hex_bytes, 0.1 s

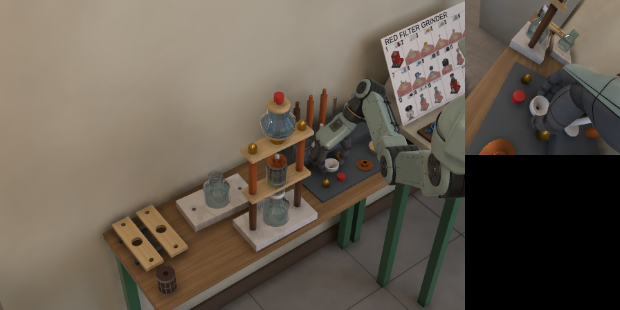R 276 1479 1540, -1 100 0, -92 -1 -38, 43, tips 19 24 148, 31 85 150, 8 86 149, -13 48 77. Base. Camera 1509, -2 68 73, 100 2 0

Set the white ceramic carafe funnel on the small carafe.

7FF7FF7D9800800800C458008008007FD7EC8017FF7EC8028008007EF800800800
